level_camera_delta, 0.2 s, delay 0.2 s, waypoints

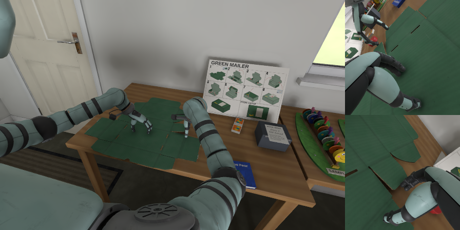R 85 532 609, -6 99 -11, 11 12 99, 58, tips 13 4 105, 16 74 105, 3 75 105. L -135 548 624, 1 100 1, -100 1 7, 58, tips 11 -3 105, 18 -74 105, 3 -74 105. Base. Camera 1323, 2 58 81, 100 -3 0

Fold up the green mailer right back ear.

R475467508501500514499t500500500i505501501m500500501 L498512499498499501501t505500500i500501500m501497501 B500501500
